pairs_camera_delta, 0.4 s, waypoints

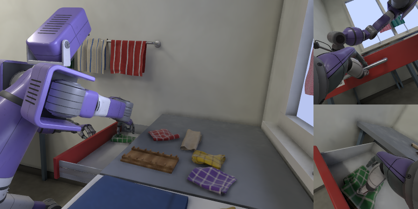R -194 177 1272, -9 91 41, 97 -1 24, 53, tips 15 0 125, 15 93 125, 6 44 74, -10 40 66. L -374 201 1134, 60 74 -32, -66 68 32, 0, tips 14 -44 123, 21 -55 125, 4 -50 123, -12 -48 120. Base. Camera 1157, 6 -98 -21

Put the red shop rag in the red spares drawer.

R: position x=+41 y=-75 z=-70 rotation rx=-4.7 ry=-25.7 rz=-7.4 grip=-1 thumb thumb_x=+0 thumb_y=+0 thumb_z=+0 index index_x=+0 index_y=+0 index_z=+0 middle middle_x=+0 middle_y=+0 middle_z=-1 ring ring_x=+0 ring_y=-1 ring_z=+0 | L: position x=+0 y=-2 z=+0 rotation rx=+0.1 ry=+0.1 rz=+0.1 thumb thumb_x=+1 thumb_y=-17 thumb_z=-8 index index_x=+0 index_y=+8 index_z=-3 middle middle_x=+0 middle_y=+1 middle_z=+0 ring ring_x=+0 ring_y=+0 ring_z=+0 | base forward=+0 left=+0 turn_left=+0.0
